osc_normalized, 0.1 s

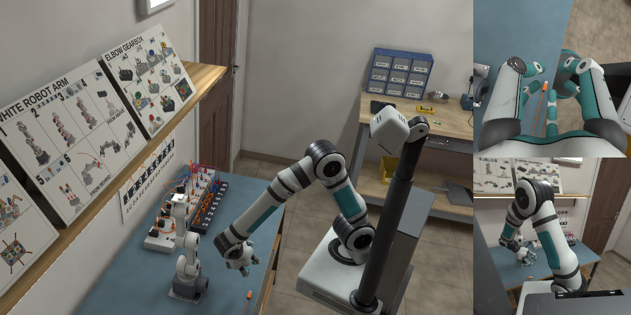R 372 205 156, 3 -58 -81, -95 22 -20, 45, tips 0 -31 146, 29 -10 146, 18 25 146, -18 25 147, -29 -9 146. Base. Camera -153 1164 1289, 44 -72 -53, -84 -55 5

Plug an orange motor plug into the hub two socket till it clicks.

[-0.046, 0.032, -0.120, -0.052, -0.005, 0.099, 0.42, 0.000, 0.000, 0.000, 0.000, 0.000, 0.000, 0.000, 0.000, 0.000, 0.000, 0.000, 0.000, 0.000, 0.000, 0.000, 0.000, 0.000, 0.000]
